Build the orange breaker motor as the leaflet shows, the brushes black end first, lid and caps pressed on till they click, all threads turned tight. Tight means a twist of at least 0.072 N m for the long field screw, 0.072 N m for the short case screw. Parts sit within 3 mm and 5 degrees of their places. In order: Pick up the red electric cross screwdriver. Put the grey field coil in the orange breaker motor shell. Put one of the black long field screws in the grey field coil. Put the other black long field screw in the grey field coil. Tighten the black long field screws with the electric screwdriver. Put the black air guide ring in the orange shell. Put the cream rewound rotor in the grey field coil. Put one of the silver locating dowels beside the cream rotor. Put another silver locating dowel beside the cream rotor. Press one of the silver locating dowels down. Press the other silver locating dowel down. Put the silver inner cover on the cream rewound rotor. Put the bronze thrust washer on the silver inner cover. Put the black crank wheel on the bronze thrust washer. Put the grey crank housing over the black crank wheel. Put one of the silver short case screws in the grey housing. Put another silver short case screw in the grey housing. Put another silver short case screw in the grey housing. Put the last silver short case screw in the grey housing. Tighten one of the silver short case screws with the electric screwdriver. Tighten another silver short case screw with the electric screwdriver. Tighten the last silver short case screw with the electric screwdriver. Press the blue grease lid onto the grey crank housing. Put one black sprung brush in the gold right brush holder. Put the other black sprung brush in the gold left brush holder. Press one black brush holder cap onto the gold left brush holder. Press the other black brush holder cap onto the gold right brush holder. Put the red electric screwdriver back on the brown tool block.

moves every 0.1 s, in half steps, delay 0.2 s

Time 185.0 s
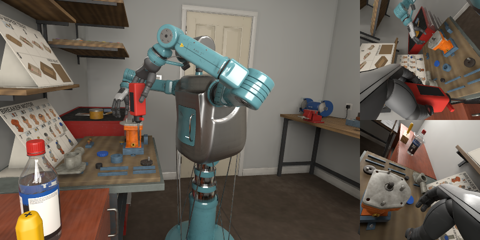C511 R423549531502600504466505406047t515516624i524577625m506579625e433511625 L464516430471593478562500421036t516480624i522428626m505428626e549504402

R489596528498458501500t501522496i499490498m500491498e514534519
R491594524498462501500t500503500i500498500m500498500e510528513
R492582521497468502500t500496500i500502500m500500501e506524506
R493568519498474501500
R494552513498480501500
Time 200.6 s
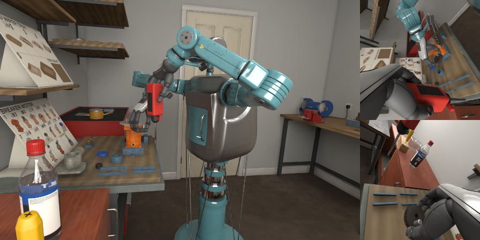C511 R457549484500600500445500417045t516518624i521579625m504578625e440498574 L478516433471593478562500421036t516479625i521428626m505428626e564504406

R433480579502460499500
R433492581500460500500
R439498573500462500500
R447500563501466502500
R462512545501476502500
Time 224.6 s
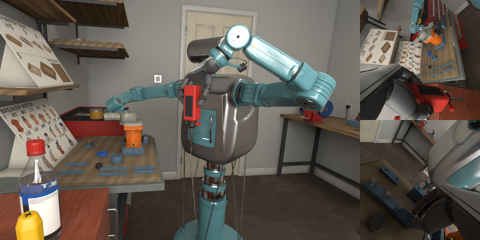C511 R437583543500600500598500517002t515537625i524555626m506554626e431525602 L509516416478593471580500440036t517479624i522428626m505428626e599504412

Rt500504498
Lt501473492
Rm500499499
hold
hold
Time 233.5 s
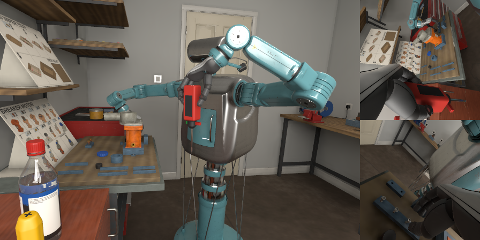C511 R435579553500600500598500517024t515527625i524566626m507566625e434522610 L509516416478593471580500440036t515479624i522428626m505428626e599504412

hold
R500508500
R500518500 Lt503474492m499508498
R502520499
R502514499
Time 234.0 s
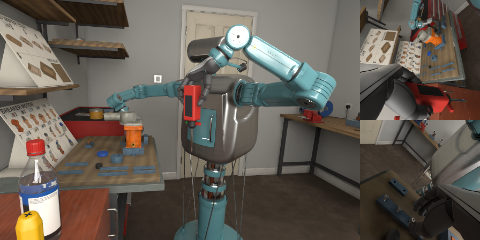C511 R435581553500600500598500517024t515527625i524566626m507566625e434522610 L509516416478593471580500440036t515479624i522428626m505428626e599504412

R500508500
hold
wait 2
Rt500506500i500494500m500495500
hold
Rt500506500i500493500m500495500
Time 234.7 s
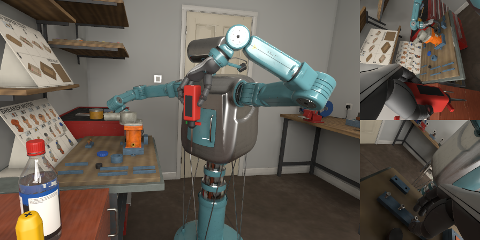C511 R435583553500600500598500517024t515528625i524566626m507566625e434523610 L509516416478593471580500440036t516479624i522428626m504428626e599504412

Rt500505500i499493500m500495500
Rt500505500i500493500m500495500
Rt500505500i500493500m500495500
Rt500505500i500494500m500494500
Rt500505500m500495500
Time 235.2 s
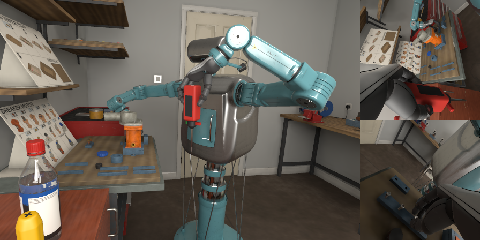C511 R435583553500600500598500517006t515536625i524556626m507558626e434523610 L509516416478593471580500440036t516479624i522428626m504428626e599504412

Rt500502499i499497499m500499499
Rt500504498i499497498m500499498
hold
Ri500499499
hold
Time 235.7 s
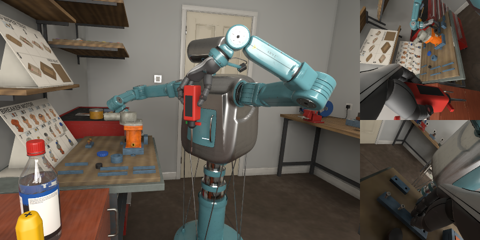C511 R435583553500600500598500517000t515538625i524551625m507556625e434523610 L509516416478593471580500440036t516479624i522428626m504428626e599504412

hold
R500490500
R500482500
R500476500
R501472497
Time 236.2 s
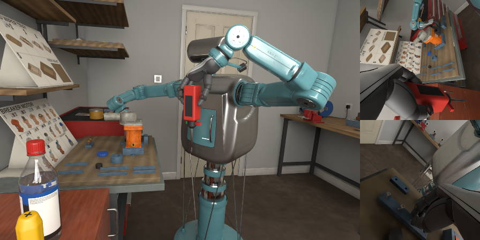C511 R435582553500600500598500517000t515539624i524551625m507556625e434522610 L509516416478593471580500440036t516479624i522428626m504428626e599504412

R510458482
R519440462
R525426449
R528418443e479478454
R529416440
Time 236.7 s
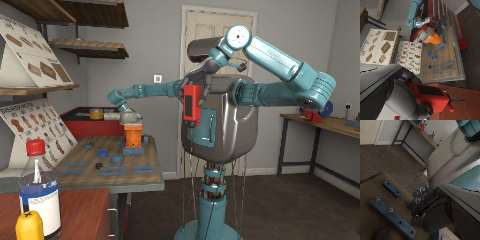C511 R438570548500600500598500517000t515539624i524551625m507556625e432520606 L509516416478593471580500440036t516479624i522428626m504428626e599504412

R529416440
R528416443
R527418445
R525428449
R522442456e494470452
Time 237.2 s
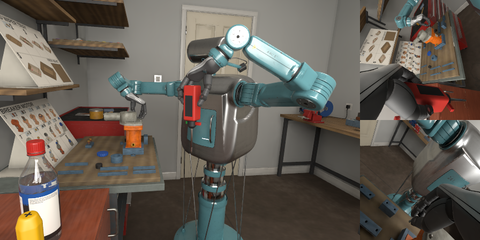C511 R445548532500600500598500517000t515539624i524551625m507556625e427513590 L509516416478593471580500440036t516479624i522428626m504428626e599504412

R514478470
R509510485
R503518493
hold
hold
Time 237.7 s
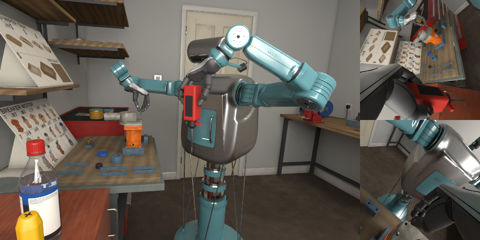C511 R450540524500600500598500517000t515539624i524551625m507556625e426511583 L509516416478593471580500440036t516479624i522428626m504428626e599505412

hold
R498506504
R498514504
R498516501
R500516500
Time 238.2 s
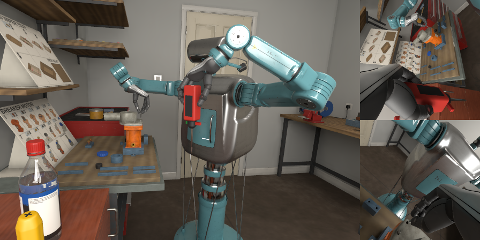C511 R449542524500600500598500517000t515539624i524551625m507556625e426511583 L509516416478593471580500440036t516479624i522428626m504428626e599505412

R500516500
R500514500
R500508500
hold
hold
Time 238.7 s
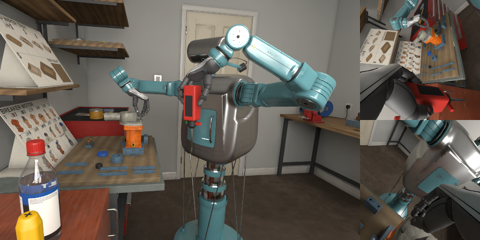C511 R449546524500600500598500517000t515539624i524551625m507556625e426513583 L509516416478593471580500440036t516479624i522428626m504428626e599505412

R499504503
R498510501
R500512500
R500510500
hold
hold
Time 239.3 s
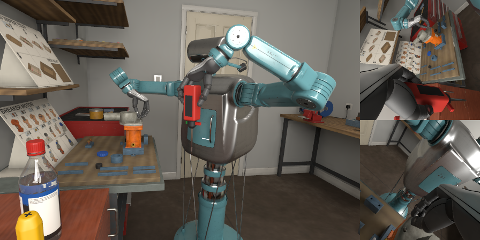C511 R449548524500600500598500517000t515539624i524551625m507556625e426514584 L509516416478593471580500440036t516479624i522428626m504428626e599505412

hold
Rt500502499
Rt500499500i500499500m500499500
Ri500501500m500501500
Rt500498500i500502500m500502500
Rt500498500i500503500m500503500
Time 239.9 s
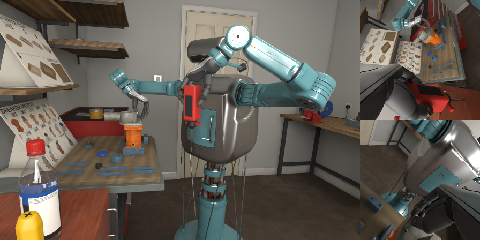C511 R449548524500600500598500517001t515537624i524551625m507556625e426514584 L509516416478593471580500440036t516479624i522428626m504428626e599505412

Rt500497500i500504500m500504500
Rt500494500i500510500m500507500
Rm500504500
hold
hold
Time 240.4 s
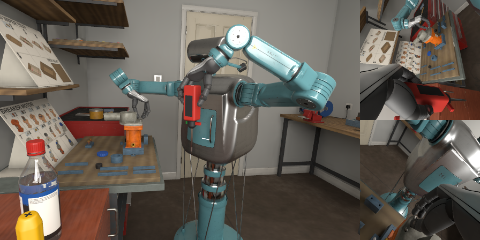C511 R449548524500600500598500517014t515532624i524560625m507563625e426514584 L509516416478593471580500440036t516479624i522428626m504428626e599505412

R500490500
R500472500
R500468500
R501482502
hold
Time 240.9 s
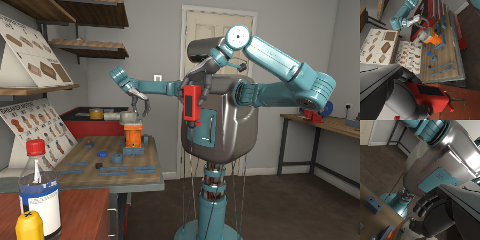C511 R449543524500600500598500517017t515531624i524563625m507563625e426512583 L509516416478593471580500440036t516479624i522428626m504428626e599504412

R500500500
hold
R493500516t500497500i500504500m500503500
R482500547
R472500576e512496573
R465500592e518498583
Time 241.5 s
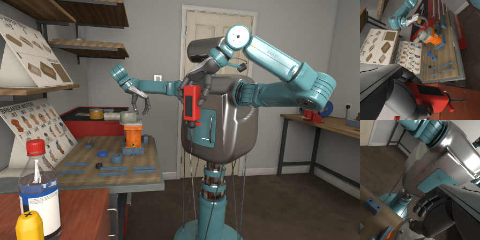C511 R448543526500600500598500517020t515529624i524564625m507564625e426513587 L509516416478593471580500440036t516479624i522428626m504428626e599505412

R462508594e524504584
R462522591e529506581
R468546578 Lt501474493m501508498
R478574556
R484590538
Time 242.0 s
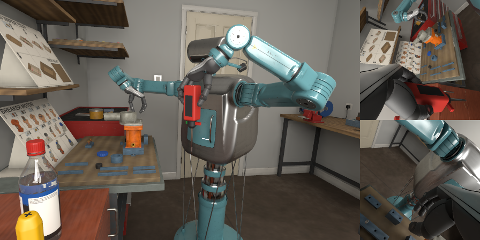C511 R439546550500600500599500517023t515528624i524567625m507566625e433514609 L509516416478593471580500440036t516479624i522428626m504428626e599504412

R487594532
R488588531
R491576527
R492564521
R493552516
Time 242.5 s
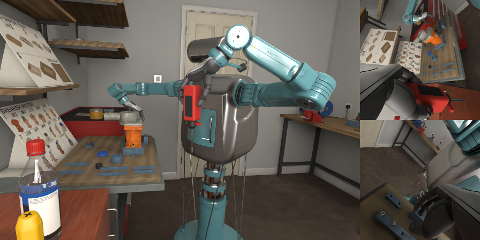C511 R435569560500600500598500517023t515528624i524567625m507566625e437519616 L509516416478593471580500440036t515479624i522428626m505428626e599504412

R495536510
R497516507
hold
hold
hold
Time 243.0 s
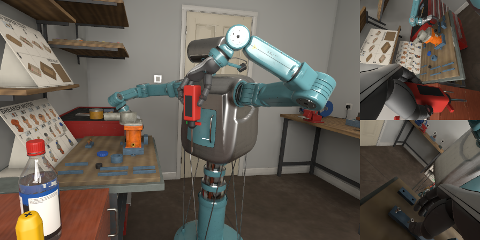C511 R433579563500600500598500517023t515528624i524567625m507566625e438520617 L509516416478593471580500440036t515479624i522428626m505428626e599504412

R500508500 Lt503474493
R500518500
R499520498
R499516498
hold
hold
